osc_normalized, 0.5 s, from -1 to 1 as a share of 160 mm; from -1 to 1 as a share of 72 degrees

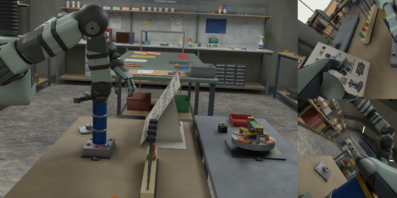R 352 42 166, 3 47 -88, -1 88 47, 25, tips 46 87 62, 22 120 81, 4 128 85, -14 121 82. L 481 168 202, 0 0 -100, -69 73 0, 62, tips 13 -2 105, 20 -76 106, 5 -77 106, -9 -34 55. Base. Camera 264 -1319 502, 21 95 -21, 98 -21 4

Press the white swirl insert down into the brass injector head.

[0.003, 0.000, -0.024, 0.000, 0.000, 0.000, 0.39, 0.000, 0.000, 0.000, 0.000, 0.000, 0.000, 0.000, 0.000, 0.000, 0.000, 0.000, 0.000, 0.000, -0.002, 0.000, 0.000, 0.000, 0.000, -0.53, 0.000, 0.000, 0.000, 0.000, 0.000, 0.000, 0.000, 0.000, 0.000, 0.000, 0.000, 0.000, 0.000, 0.000, 0.000]
